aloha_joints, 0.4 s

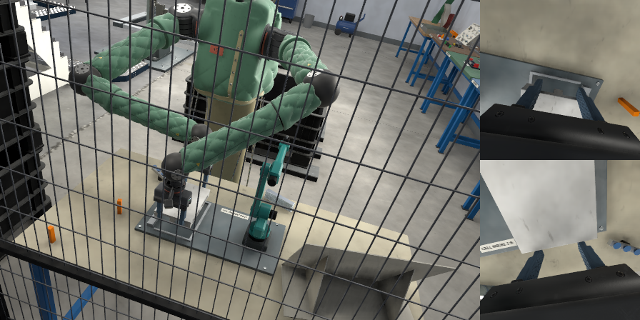R joints 71 22 -94 108 70 -85 86, 629 80 90, -1 0 -100, 1 -100 0, 66. L joints 97 23 -125 86 98 -57 60, 849 83 92, 2 -1 -100, 1 -100 1, 66. Torso joints 740. Base. Camera 1680 409 929, -83 -14 -54, -27 95 17
[1.689, 0.403, -2.188, 1.505, 1.715, -0.995, 1.042, 0.60, 1.242, 0.390, -1.638, 1.879, 1.218, -1.486, 1.504, 0.60, 0.740, 0.000, 0.000, 0.000]

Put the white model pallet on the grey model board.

[1.656, 0.401, -2.190, 1.492, 1.700, -0.985, 1.039, 0.60, 1.218, 0.383, -1.651, 1.854, 1.180, -1.463, 1.494, 0.60, 0.740, 0.000, 0.000, 0.000]
